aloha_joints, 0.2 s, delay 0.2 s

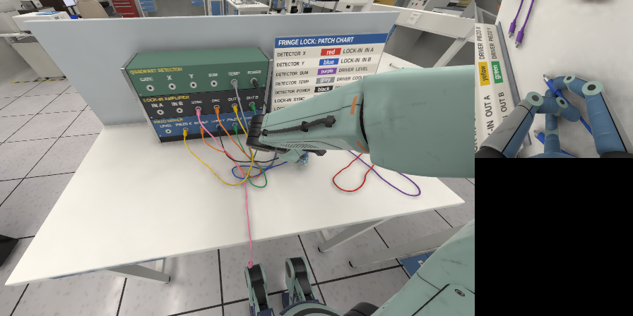R joints -16 -1 119 -63 64 -57, 435 -86 871, 26 -72 -65, -21 61 -76, 18, tips 0 28 108, 11 1 143, -12 1 143. Torso joints 36. Base. Head -9 49. Camera 96 198 1276, 65 -10 -75, -15 -99 0
[-0.271, -0.026, 2.085, -1.098, 1.113, -0.988, 0.13, 0.000, 0.028, 0.108, 0.011, 0.001, 0.143, -0.012, 0.001, 0.143, 0.036, 0.000, 0.000, 0.000, -0.150, 0.851]

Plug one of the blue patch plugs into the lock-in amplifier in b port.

[-0.271, -0.018, 2.092, -1.109, 1.108, -0.974, 0.02, 0.000, 0.029, 0.109, 0.001, 0.002, 0.140, -0.001, 0.001, 0.140, 0.036, 0.000, 0.000, 0.000, -0.153, 0.851]
